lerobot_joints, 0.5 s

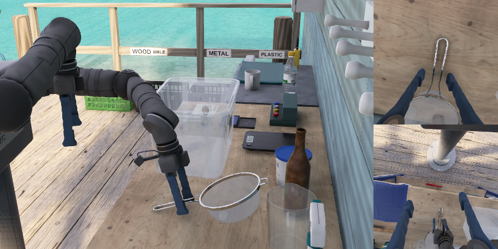R joints 115 34 -79 125 -99 121 -139, 327 -94 269, 0 0 -100, -20 98 0, 124. L joints 86 8 -91 77 -133 93 -146, 617 -57 34, 25 -8 -97, 14 99 -5, 60. Camera 730 -1185 729, -8 92 -37, 100 8 -2
{"right_j1.pos": 115.4, "right_j2.pos": 34.5, "right_j3.pos": -79.3, "right_j4.pos": 124.7, "right_j5.pos": -99.5, "right_j6.pos": 120.6, "right_j7.pos": -138.6, "right_grip.pos": 100, "left_j1.pos": 85.9, "left_j2.pos": 8.1, "left_j3.pos": -90.8, "left_j4.pos": 76.6, "left_j5.pos": -133.3, "left_j6.pos": 93.4, "left_j7.pos": -145.8, "left_grip.pos": 48}

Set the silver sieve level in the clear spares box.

{"right_j1.pos": 115.4, "right_j2.pos": 34.5, "right_j3.pos": -79.3, "right_j4.pos": 124.7, "right_j5.pos": -99.5, "right_j6.pos": 120.6, "right_j7.pos": -138.6, "right_grip.pos": 100, "left_j1.pos": 96.0, "left_j2.pos": 6.7, "left_j3.pos": -106.0, "left_j4.pos": 76.7, "left_j5.pos": -115.2, "left_j6.pos": 79.4, "left_j7.pos": -138.6, "left_grip.pos": 48}
